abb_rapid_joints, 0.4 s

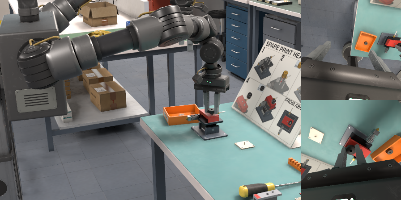R joints 104 2 -118 64 -72 25 -78, 623 -92 97, 0 0 -100, -77 63 0, 24. L joints 125 11 -128 69 -75 42 142, 619 204 260, 0 0 -100, 0 -100 0, 110. Torso joints 746. Camera 97 -1634 712, 19 92 -33, 98 -21 -5
T_ROB_R: MoveAbsJ [104.2,1.7,-117.8,63.5,-71.5,24.9,-78.3], vmax, fine, tool0;
T_ROB_R: g_MoveTo 24.3;
T_ROB_L: MoveAbsJ [124.9,11.1,-128.2,69.1,-74.7,42.4,142.1], vmax, fine, tool0;
T_ROB_L: g_MoveTo 110.0;
Set_torso [745.8];

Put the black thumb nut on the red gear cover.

T_ROB_R: MoveAbsJ [103.8,1.8,-117.2,63.2,-71.9,24.4,-24.5], vmax, fine, tool0;
T_ROB_R: g_MoveTo 1.5;
T_ROB_L: MoveAbsJ [124.8,11.1,-128.3,69.1,-74.7,42.4,142.0], vmax, fine, tool0;
